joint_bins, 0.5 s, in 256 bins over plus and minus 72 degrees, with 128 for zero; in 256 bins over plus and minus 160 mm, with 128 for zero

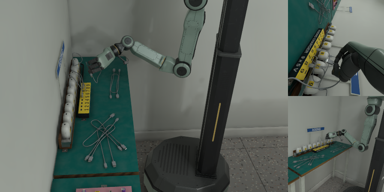R joints 1 -1 117 49 -62 -110, 617 137 159, 86 8 -51, -1 99 14, 0, tips 23 47 129, 26 63 131, 8 54 76, -14 51 68. Torso joints 656. Base. Camera 91 1732 1114, 11 -82 -56, -99 -16 4

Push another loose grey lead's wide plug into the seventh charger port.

123 130 110 147 144 81 0 128 128 128 128 128 128 128 128 128 128 128 128 128 128 128 128
